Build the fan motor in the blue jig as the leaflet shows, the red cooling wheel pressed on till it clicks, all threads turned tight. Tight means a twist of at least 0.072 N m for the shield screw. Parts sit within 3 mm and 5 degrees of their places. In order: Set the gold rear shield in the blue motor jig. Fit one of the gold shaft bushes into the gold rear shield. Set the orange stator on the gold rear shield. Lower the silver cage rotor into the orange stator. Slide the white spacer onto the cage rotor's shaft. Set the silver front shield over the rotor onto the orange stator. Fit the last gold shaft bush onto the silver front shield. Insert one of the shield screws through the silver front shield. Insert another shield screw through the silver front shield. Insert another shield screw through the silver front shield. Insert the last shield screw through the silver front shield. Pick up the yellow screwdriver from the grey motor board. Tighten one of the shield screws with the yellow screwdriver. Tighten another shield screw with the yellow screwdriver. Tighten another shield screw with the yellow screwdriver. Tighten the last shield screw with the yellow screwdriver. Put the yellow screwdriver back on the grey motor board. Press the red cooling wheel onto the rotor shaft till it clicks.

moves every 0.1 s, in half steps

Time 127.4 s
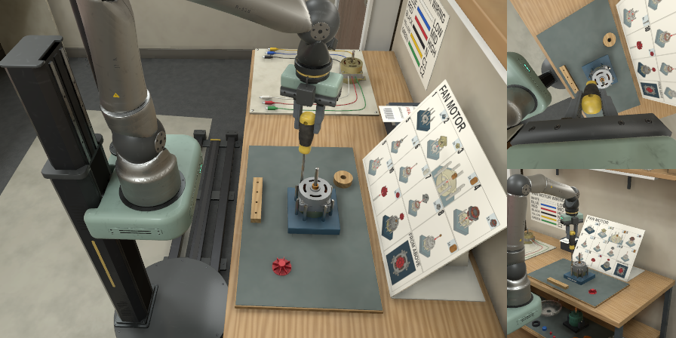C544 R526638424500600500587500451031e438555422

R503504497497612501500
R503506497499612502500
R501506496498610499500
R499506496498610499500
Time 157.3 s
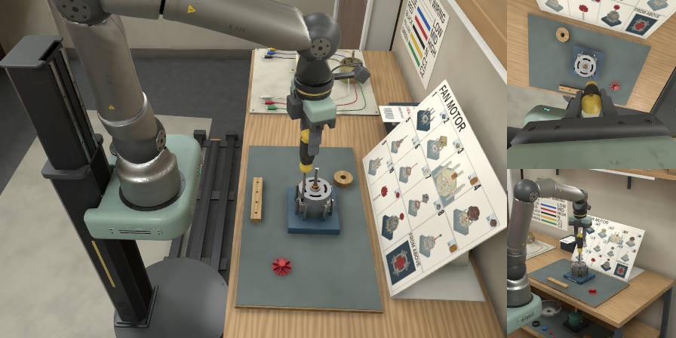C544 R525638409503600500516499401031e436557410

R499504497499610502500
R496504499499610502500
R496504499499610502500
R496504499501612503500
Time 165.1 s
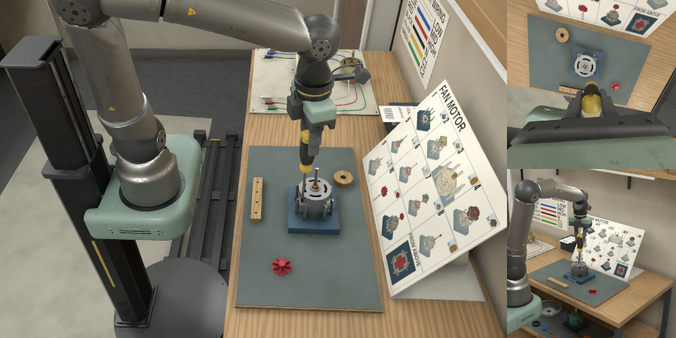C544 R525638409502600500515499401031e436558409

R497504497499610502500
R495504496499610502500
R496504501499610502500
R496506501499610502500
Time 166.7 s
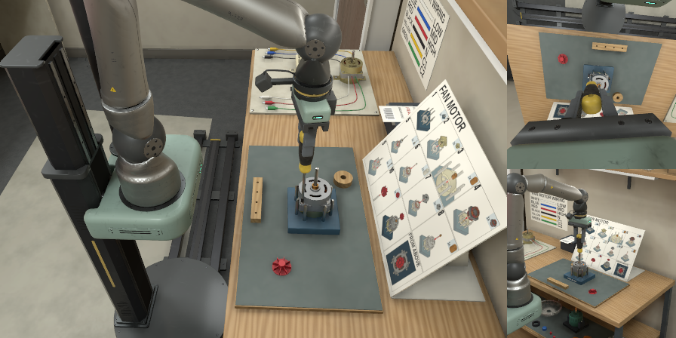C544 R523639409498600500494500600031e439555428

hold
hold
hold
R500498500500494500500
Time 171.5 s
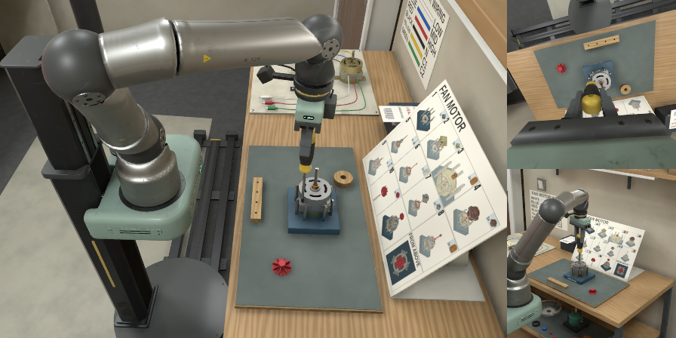C544 R523639409498600501527500596031e439572379

R501506503498608499500
R502506501498610499500
R502506501498612499500
R504506501497612501500
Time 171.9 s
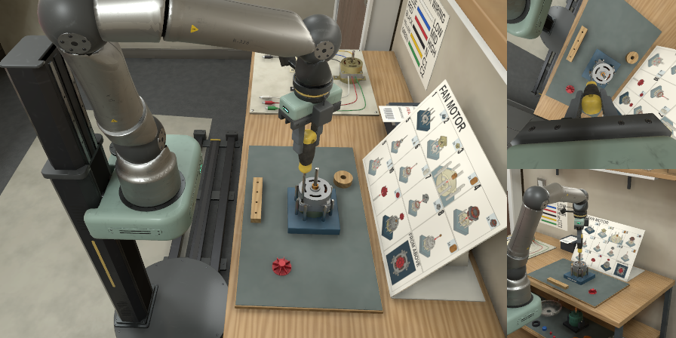C544 R524639410500600502589499545031e436562397

R504506501497610501500
R503506499497610501500
R503506499497610501500
R503506499497612503500
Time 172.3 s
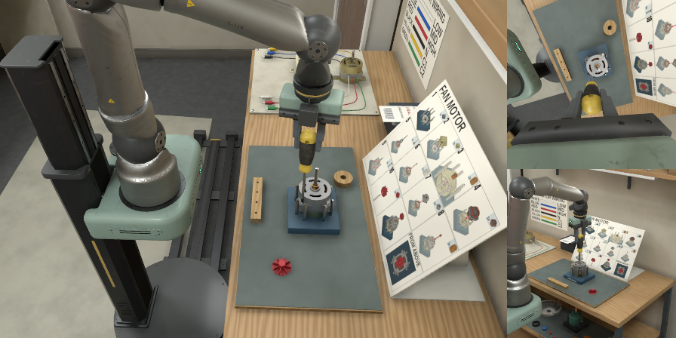C544 R525639410501600502593499464031e437556417

R501506498497612503500
R499506497497610501500
R498506495499610502500
R499506496499612502500
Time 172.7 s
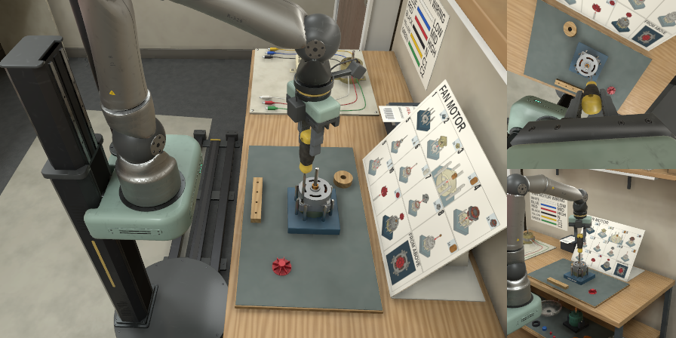C544 R525639409502600500545499411031e438555425

R499506497499612504500
R496506499499610502500
R494506498499610502500
R494506498502610501500
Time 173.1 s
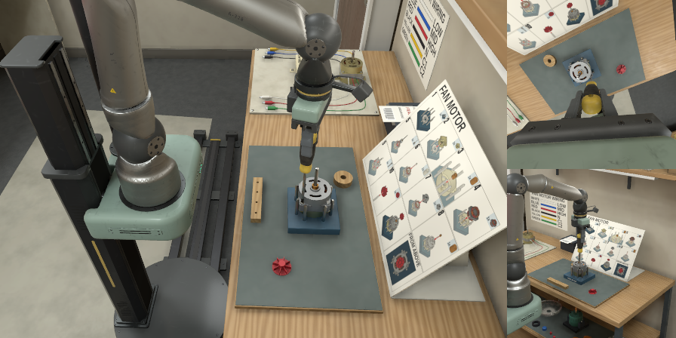C544 R525639408502600498454499411031e439555427

R496506499501612503500
R496506501501612503500
R496506501502610501500
R496506501503610499500
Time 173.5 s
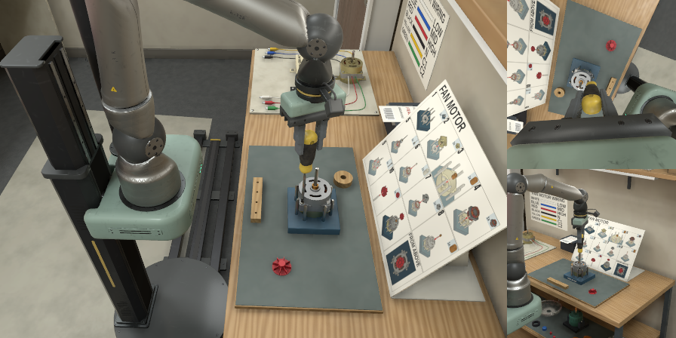C544 R524639408500600497403499476031e440555428

R495506502502610501500
R497506503500612500500
R497506503501612498500
R497506503501610498500
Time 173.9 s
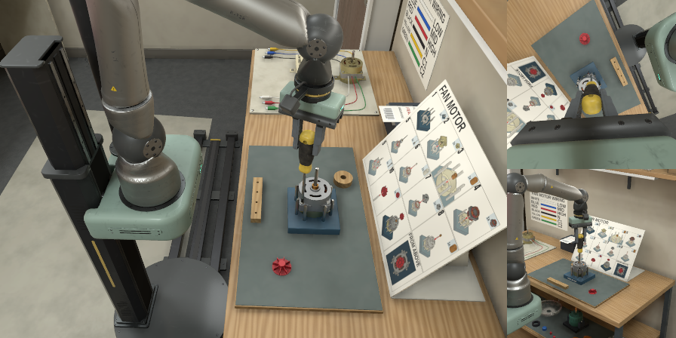C544 R524639408498600498412500547031e440555429

R499506504501610498500
R499506504501608498500
R501506504501596498500
R501506503499576497500
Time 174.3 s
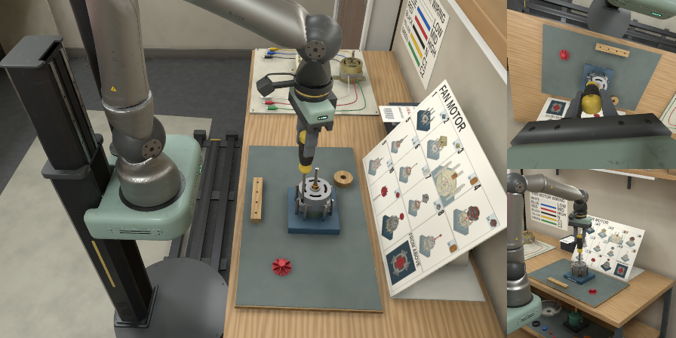C544 R523639409498600500482500598031e440555429

R502506501498544499500
hold
hold
hold
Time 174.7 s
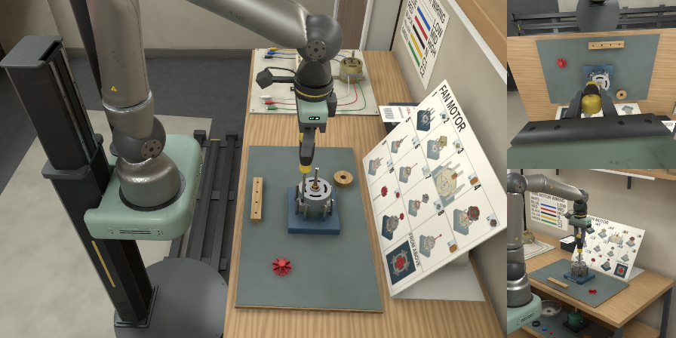C544 R523639409497600500501500600031e440555429

R500500500499496497500
R501494498499488497500
R503492499500472500500
R503496499500456500500
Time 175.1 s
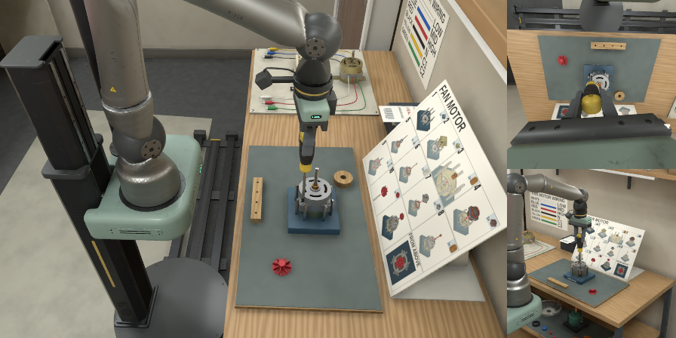C544 R523638409498600500489500599031e439555429

R501500498500430500500
R499500497500404500500
R503500499500394500500
R503498497500392500500
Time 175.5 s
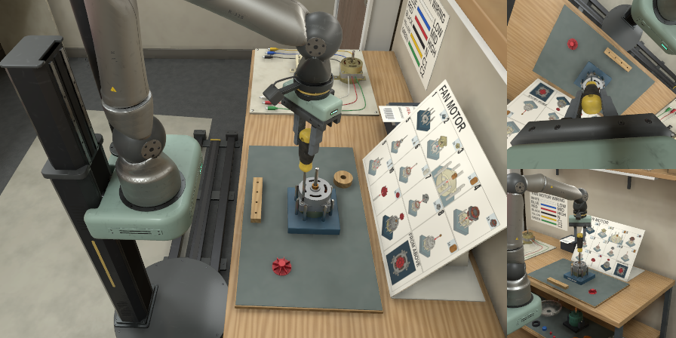C544 R523638408499600498430500572031e439555428

R503498497500392500500
R503500499499394502500
R502500501499392502500
R504500501502392501500
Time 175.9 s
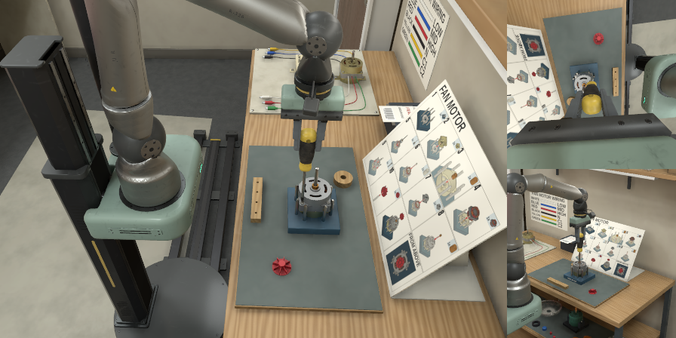C544 R524638408499600497400499497031e439555429

R502500501502392501500
R502500501500392500500
R502500501499392502500
R504500501499392502500
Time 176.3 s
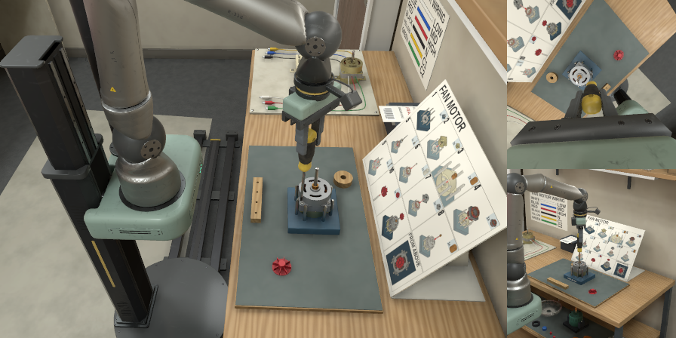C544 R524638408501600498427499431031e439555429

R503500503500392500500
R499500504500392500500
R499500504500392500500e497500490
R501500504499392502500
